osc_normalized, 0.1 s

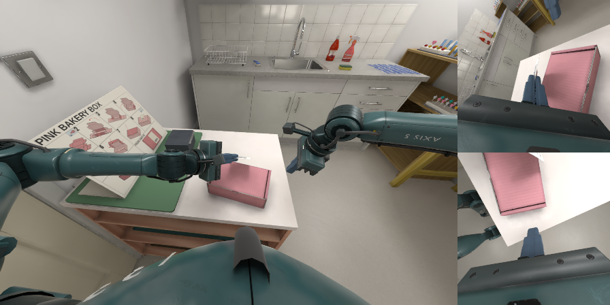R 451 -160 157, 18 22 -96, 97 -19 14, 0. L 467 27 174, 61 -67 -43, -58 0 -82, 0. Base. Head 6 43. Camera 111 8 534, 72 7 -69, 10 -100 0

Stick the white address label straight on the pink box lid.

[0.000, 0.000, 0.000, 0.000, 0.000, 0.000, 1.00, -0.023, -0.026, -0.031, -0.004, -0.077, -0.054, 1.00, 0.000, 0.000, 0.000, 0.000, 0.000]
